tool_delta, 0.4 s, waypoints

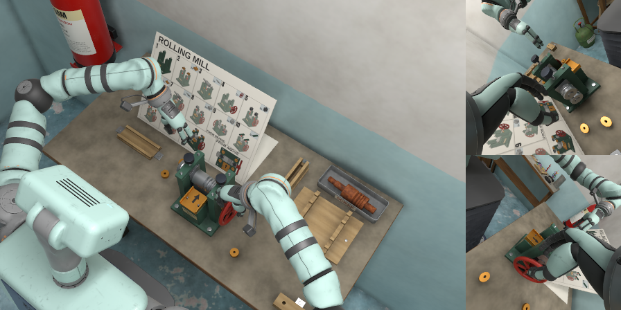R -15 1133 511, 0 100 1, -81 -1 59, 37, tips 13 15 105, 18 64 105, 3 64 106. L -159 1130 722, 1 100 -1, -80 1 61, 37, tips 12 -14 105, 18 -64 106, 3 -64 105. Base. Camera 1335, -1 86 51, 100 1 0

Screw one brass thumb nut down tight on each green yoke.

R533454583500501501500t500500500i500499500m500500500 L483533589499499498500t500500500i500500500m500501500 B500500500
